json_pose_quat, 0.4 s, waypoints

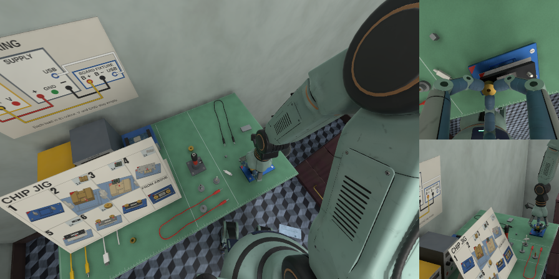R 299 72 39, 0 0 -100, -27 -96 0, 19, tips 0 -18 132, 15 8 132, -14 9 131. Base. Camera 38 219 709, 49 7 -87, 13 -99 0
{"arm": {"position": [0.299, 0.072, 0.039], "rotation": [0.001, -0.991, 0.136, -0.002], "gripper": 0.019, "thumb": [0.000, -0.018, 0.132], "index": [0.015, 0.008, 0.132], "middle": [-0.014, 0.009, 0.131]}, "base": [0.000, 0.000, 0.000]}

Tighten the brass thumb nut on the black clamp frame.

{"arm": {"position": [0.298, 0.070, 0.040], "rotation": [0.001, -0.990, 0.140, -0.001], "gripper": 0.026, "thumb": [0.000, -0.023, 0.133], "index": [0.019, 0.011, 0.132], "middle": [-0.018, 0.012, 0.131]}}
